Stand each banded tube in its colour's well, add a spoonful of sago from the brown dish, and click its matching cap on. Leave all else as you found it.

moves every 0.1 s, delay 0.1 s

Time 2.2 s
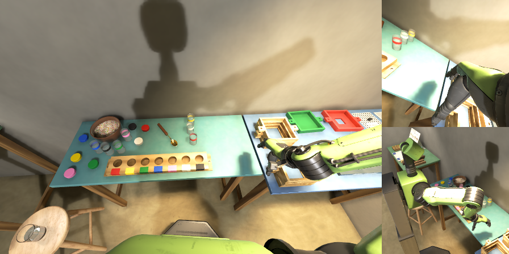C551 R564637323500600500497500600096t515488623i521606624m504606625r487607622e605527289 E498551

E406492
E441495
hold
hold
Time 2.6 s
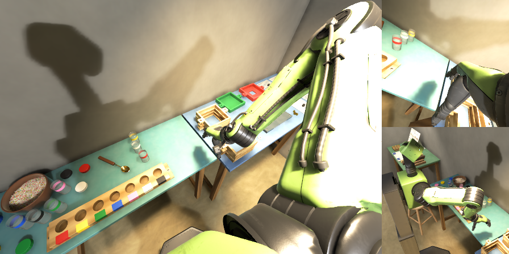C549 R518637343500600500453500588096t515488623i521606624m504606625r487607622e569528329 E472549

hold
hold
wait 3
Rr500499500
Ri501500500m501500500r500482501
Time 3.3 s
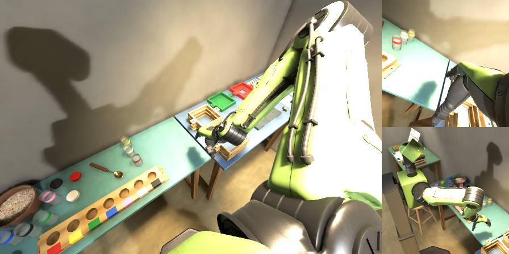C549 R514637343500600500450500587096t515488623i521606624m504606625r487607622e565528332 E470549

Ri502500500r501452490
Ri502500500m502500500r502438461
Rr502456449
hold
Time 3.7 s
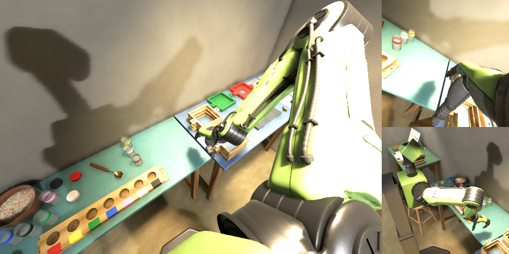C549 R514637343500600500450500587096t515488623i523605624m506606625r489547598e565528332 E470549

Rr501498480
hold
Rr500500496
R500499502501500500500r500500498
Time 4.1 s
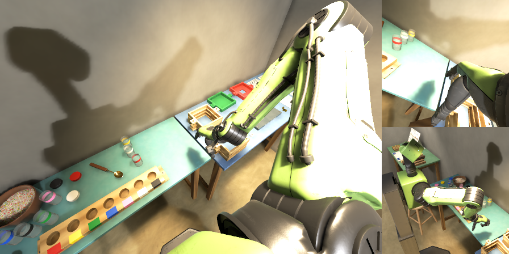C549 R514637343500600500450500587096t515488623i523606624m506606625r490540567e565528332 E470549

R502497508502501500500
R504495516505503501500
R507491525508505501500
R510487533511506501500
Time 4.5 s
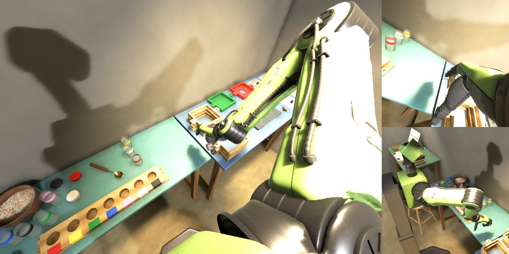C549 R515635350499600507453493588096t515488623i523606624m506606625r490540566e569528331 E470549

R514482541514507501500
R520477547516510500500
R527473552518512500500
R535470554519515500500
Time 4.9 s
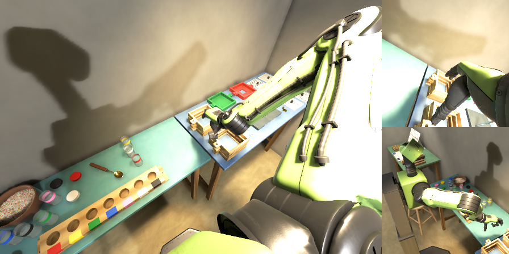C549 R522628367501597526464476590096t515488623i523606624m506606625r490540566e575529327 E470549

R544466554519517500500
R552464552519519499500
R561464548519522498500
R569467541517525498500
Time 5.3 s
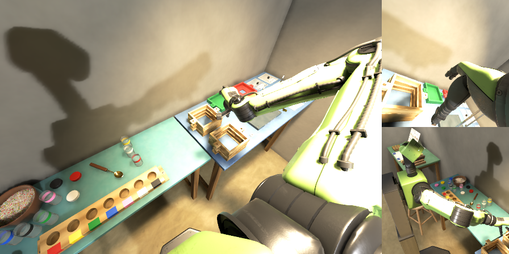C549 R546612393514584552490449586096t515488623i523606624m506606625r490540566e592538317 E470549

R575472532515528499500
R580479522512530499500
R581488512509531499500
R579501502505532501500
